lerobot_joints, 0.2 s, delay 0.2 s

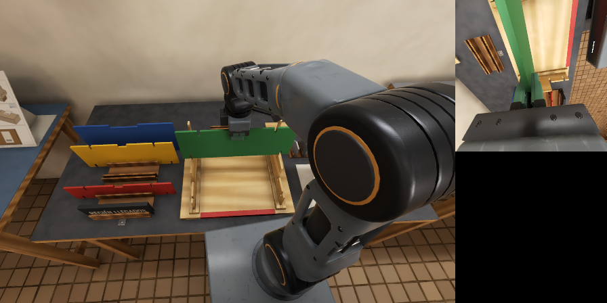R joints -10 -1 121 0 60 107, 395 62 255, 0 0 -100, -99 11 0, 6. Torso joints 462. Base. Camera 12 154 720, 57 -10 -81, -17 -99 0
{"j1.pos": -10.5, "j2.pos": -1.0, "j3.pos": 120.8, "j4.pos": -0.2, "j5.pos": 60.1, "j6.pos": 107.0, "grip.pos": 6, "t1.pos": 462.0, "forward.pos": 0.0, "left.pos": 0.0, "turn_left.pos": 0.0}

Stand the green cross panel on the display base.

{"j1.pos": -10.4, "j2.pos": 0.6, "j3.pos": 121.9, "j4.pos": -0.2, "j5.pos": 57.5, "j6.pos": 107.0, "grip.pos": 0, "t1.pos": 462.0, "forward.pos": 0.0, "left.pos": 0.0, "turn_left.pos": 0.0}
